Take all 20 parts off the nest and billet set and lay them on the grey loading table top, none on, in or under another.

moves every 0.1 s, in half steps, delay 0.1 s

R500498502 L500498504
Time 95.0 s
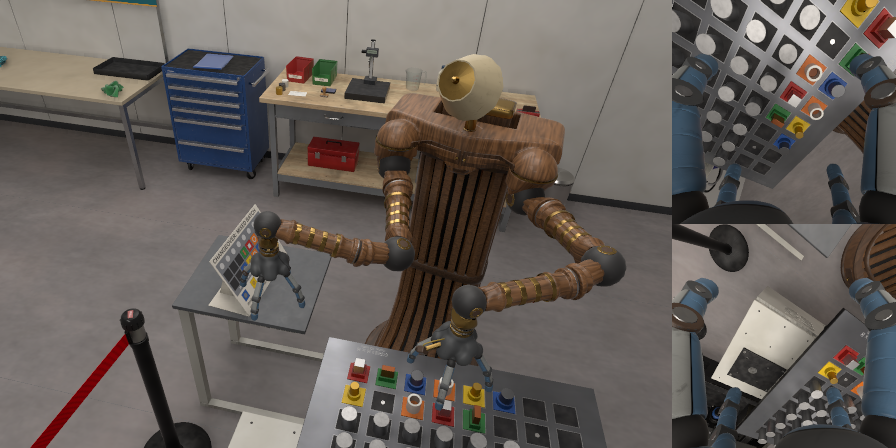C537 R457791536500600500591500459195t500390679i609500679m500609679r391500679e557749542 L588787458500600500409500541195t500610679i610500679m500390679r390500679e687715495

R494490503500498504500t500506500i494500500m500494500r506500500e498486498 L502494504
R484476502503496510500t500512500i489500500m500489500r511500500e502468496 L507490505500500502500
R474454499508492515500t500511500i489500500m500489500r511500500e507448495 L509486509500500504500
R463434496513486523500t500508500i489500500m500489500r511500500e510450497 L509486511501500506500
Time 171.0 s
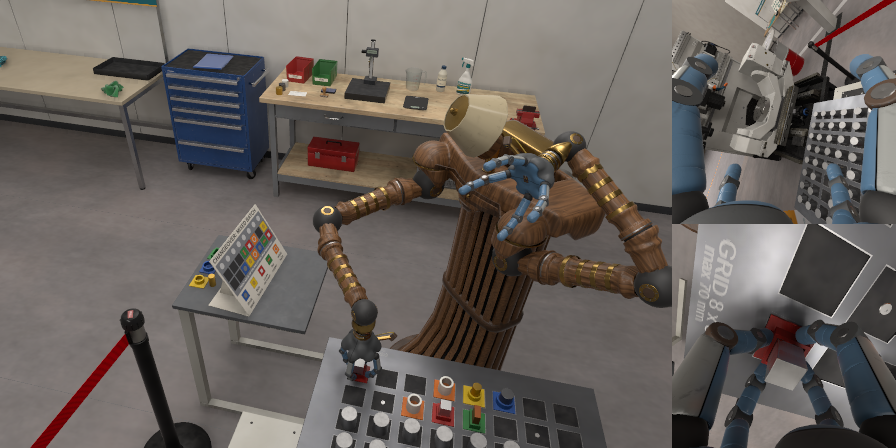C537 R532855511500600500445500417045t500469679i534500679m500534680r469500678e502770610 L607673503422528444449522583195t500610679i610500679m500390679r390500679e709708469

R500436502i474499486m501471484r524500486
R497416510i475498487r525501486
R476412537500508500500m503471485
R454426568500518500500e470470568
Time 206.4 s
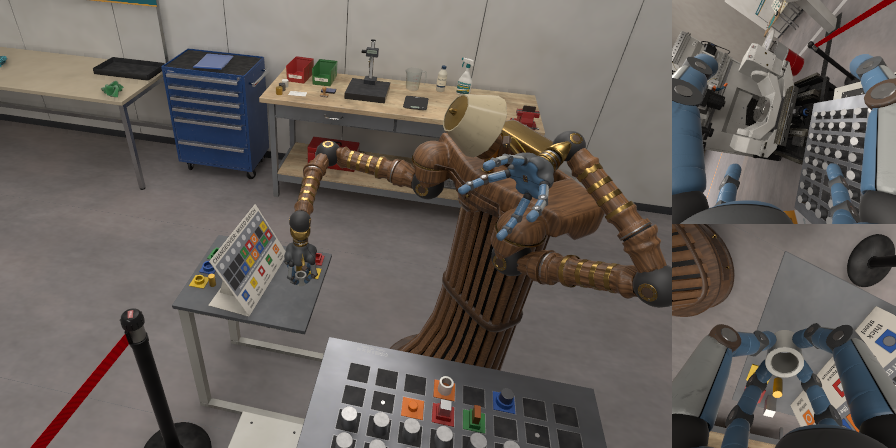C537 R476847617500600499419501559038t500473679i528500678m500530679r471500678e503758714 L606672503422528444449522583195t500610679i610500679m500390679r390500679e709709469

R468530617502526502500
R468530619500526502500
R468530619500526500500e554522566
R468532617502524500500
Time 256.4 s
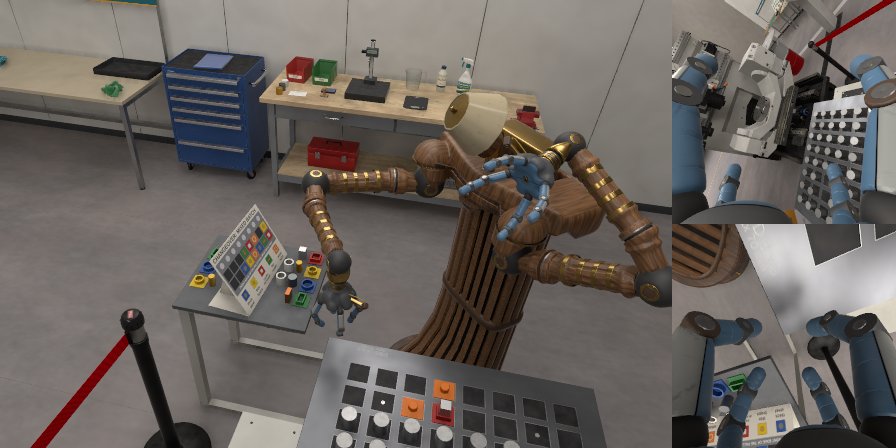C537 R514834543500600501402500480080t500450679i550500679m500550679r450500678e490755647 L607672502422528444449522583195t500610679i610500679m500390679r390500679e709708469

R584492409498482500500
R584494411498482500500
R586496411498484500500
R586496411498484500500
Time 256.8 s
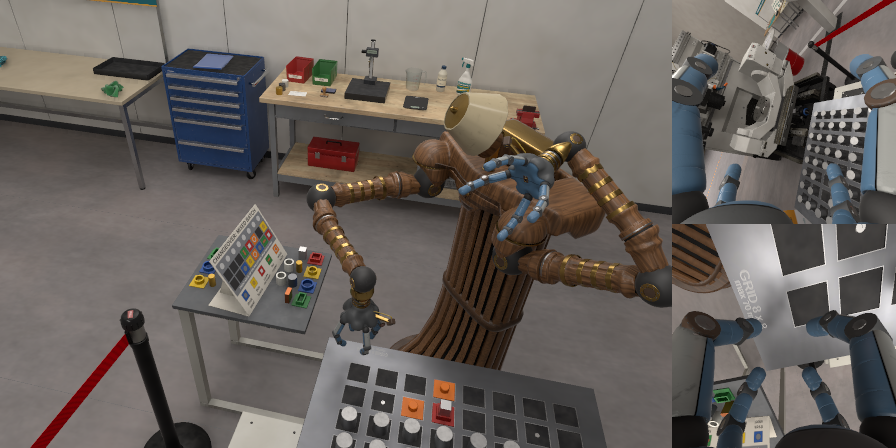C537 R532833522500600501405500468081t500450679i550500679m500550679r450500678e496754623 L607672502422528444449522583195t500610679i610500679m500390679r390500679e709708469

R586496411498482500500
R586498411498482500500
R586498411498484500500
R586498413498484500500
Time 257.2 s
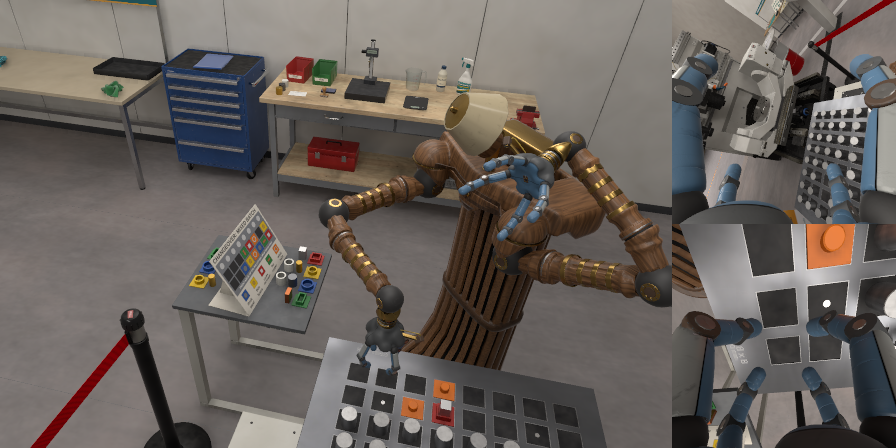C537 R551833502500600501410501456081t500450679i550500679m500550679r450500678e508755600 L607672502422528444449522583195t500610679i610500679m500390679r390500679e709707469

R582502415498484500500
R577508422496488500500
R564516434496494500500
R548522450
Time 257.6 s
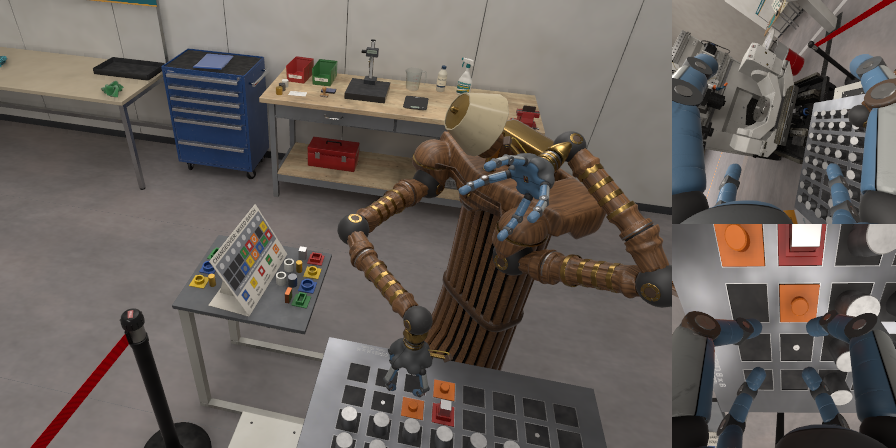C537 R569834483500600501415501447081t500450679i550500679m500550679r450500678e524756580 L607672502422528444449522583195t500610679i610500679m500390679r390500679e709707469

R529526470
R514526486
R506516497
hold
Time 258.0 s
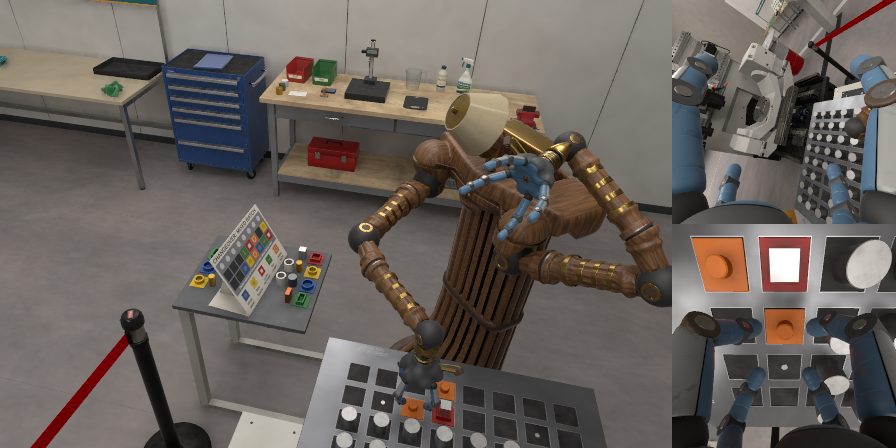C537 R575840477500600501415500447081t500450679i550500679m500550679r450500678e533759572 L607672503422528444449522583195t500610679i610500679m500390679r390500679e709707469

R500498502
hold
R500502502t500502500i497500500m500498500r502500500
R500520502t500508500i492500500m500492500r508500500
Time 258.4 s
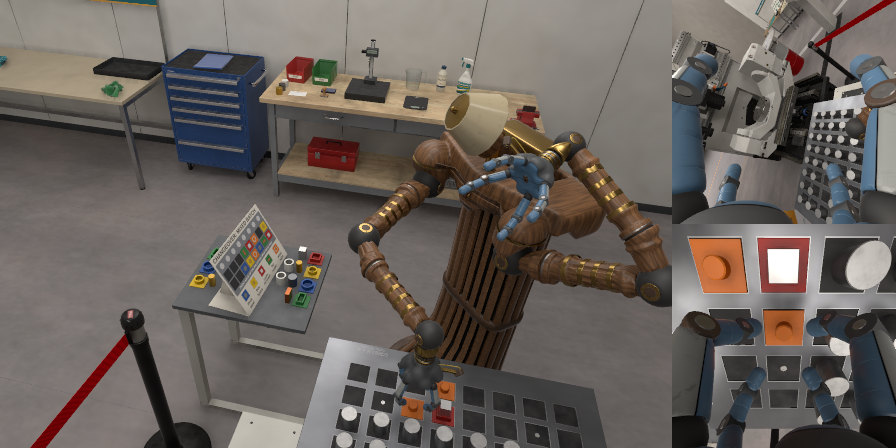C537 R575840477500600500415500447080t500450679i550500679m500550679r450500678e533760572 L607672503422528444449522583195t500610679i610500679m500390679r390500679e709707469

R500540502t500512500i488500500m500488500r511500500e509532493
R500552502t500512500i488500500m500488500r511500500
R500554504t500512500i488500500m500488500r511500500
R500544504t500512500i488500500m500488500r511500500
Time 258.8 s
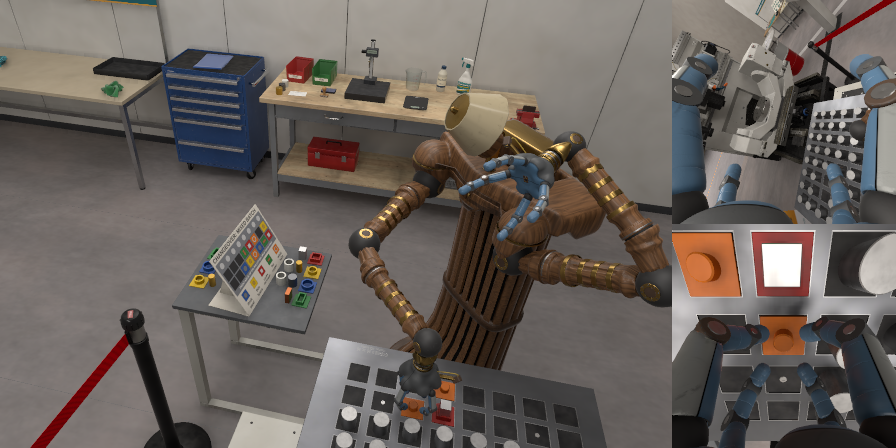C537 R575849477500600500415500447055t500463679i538500679m500538679r461500679e534765572 L607672503422528444449522583195t500610679i610500679m500390679r390500679e709707469

R502530504t500512500i487500500m500488500r512500500
R502514502t500512500i487500500m500488500r512500500
Rt500510500i488500500m500488500r512500500
Rt500500499i493500500m500494500r507500500
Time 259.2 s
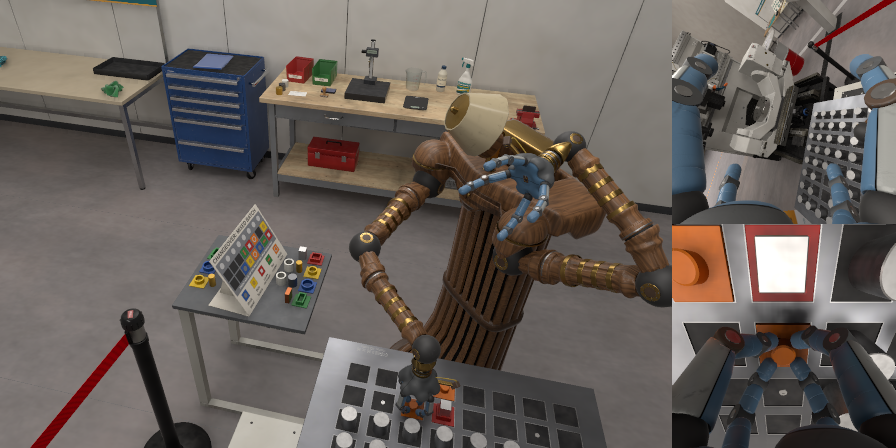C537 R575855477500600500415500447028t500477680i524500680m500524680r474500679e534769572 L607672503422528444449522583195t500610679i610500679m500390679r390500679e709707469

Rt500505497i494500496m500493496r506500497
R498498502t500513493i483500490m500483490r516500491
R500486504t500520489i474500483m500475484r525500484
R500466504t500523487i470500481m500470481r530500481
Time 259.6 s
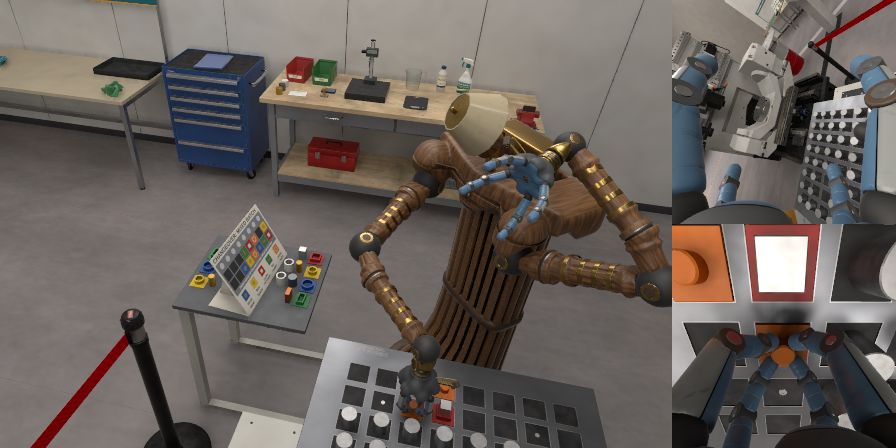C537 R575855477500600500415500447025t500478679i521500679m500523679r476500679e534769572 L607673502422528444449522583195t500610679i610500679m500390679r390500679e709707469

R498440502i470500481m500470481r530500481
R497420508m499470481
R476416531
R451426558
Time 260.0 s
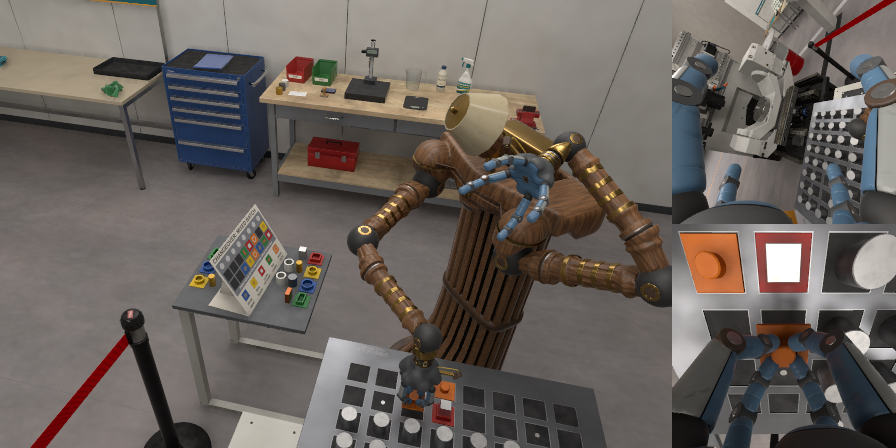C537 R574841478500600499416500446024t500479679i521500679m500522679r477500679e532762573 L607672502422528444449522583195t500610679i610500679m500390679r390500679e709707469

R429450579
R418474591
R415492595
R415498597
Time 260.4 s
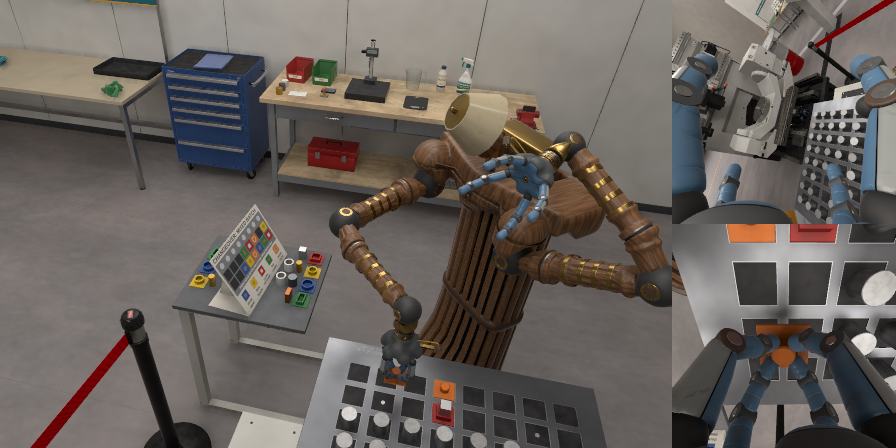C537 R558832495500600499415499447024t500479679i521500679m500522679r477500679e517755588 L606672503422528445449522583195t500610679i610500679m500390679r390500679e709707469

R415502597e439508592
R415502597
R415502597
R415500597
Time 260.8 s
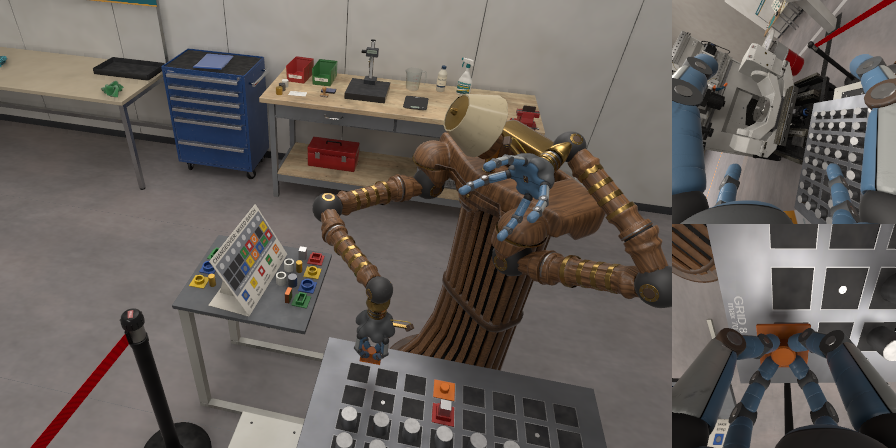C537 R539833515500600499416499447024t500479679i521500679m500522679r477500679e502755610 L607672502422528445449522583195t500610679i610500679m500390679r390500679e709708469

R415502597
R415502595
R417504595
R417506597
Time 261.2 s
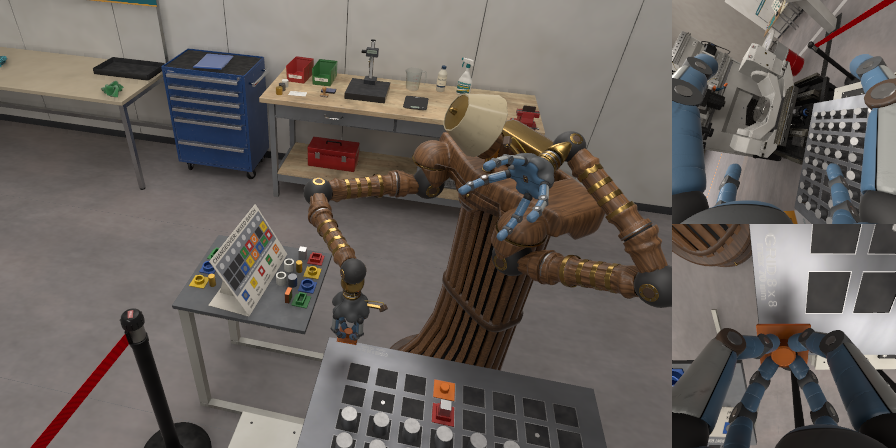C537 R520833535500600499415499447024t500479679i521500679m500522679r477500679e493755633 L607672503422528445449522583195t500610679i610500679m500390679r390500679e709708469

R417508597
R419510596
R421514598t500521488m498469480e498512597 Le498498498
R421516598e502512597
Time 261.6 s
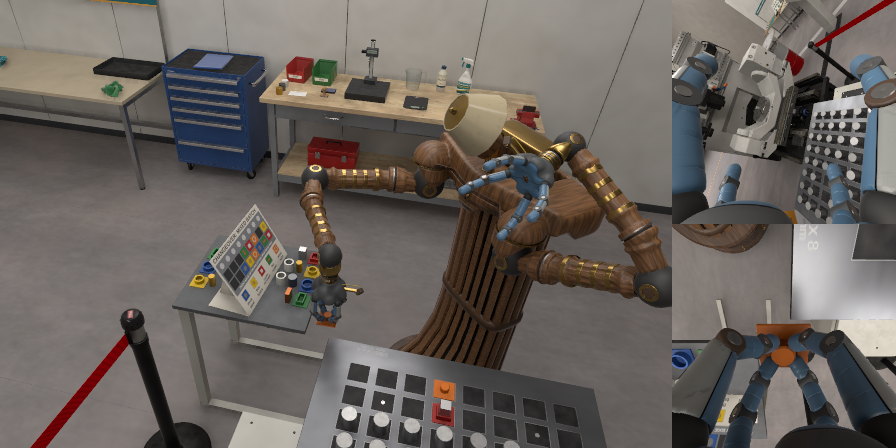C537 R502836556500600499416500446024t500479679i521500679m500522679r477500679e490755657 L607672503422528445449522583195t500610679i610500679m500390679r390500679e709708469

R423520598e505514592
R425524598
R425528598
R427530597
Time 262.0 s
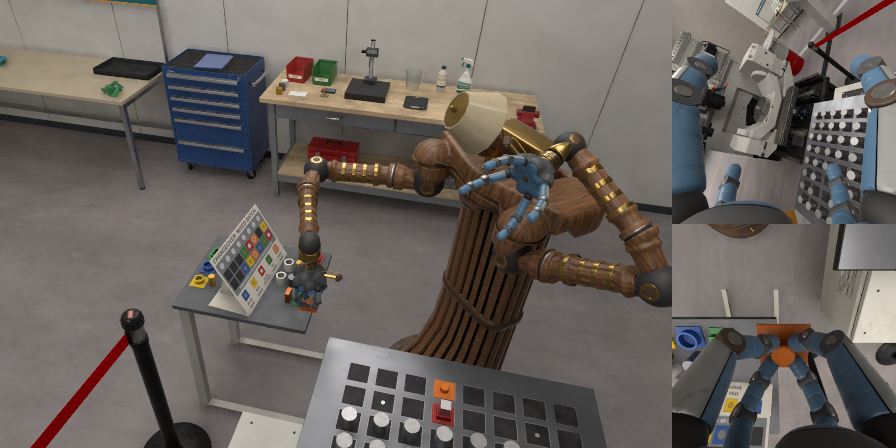C537 R482842580500600500416500446024t500479679i521500679m500522679r477500679e492758683 L607673503422528444449522583195t500610679i610500679m500390679r390500679e709708468

R431534597r530499480
R433542597
R433546597
R435546597
